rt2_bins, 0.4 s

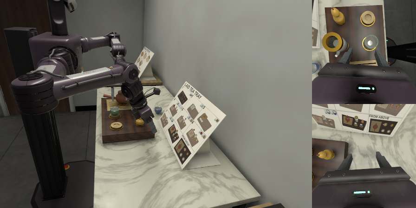R 432 -360 154, 42 8 -91, 18 -98 0, 73. L 328 -39 151, -7 -47 -88, -99 16 -1, 68. Base. Camera 238 -1038 596, 27 86 -43, 96 -27 7

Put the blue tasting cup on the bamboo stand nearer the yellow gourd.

0 128 128 128 128 128 128 86 191 165 121 128 128 176 84 128 128 128
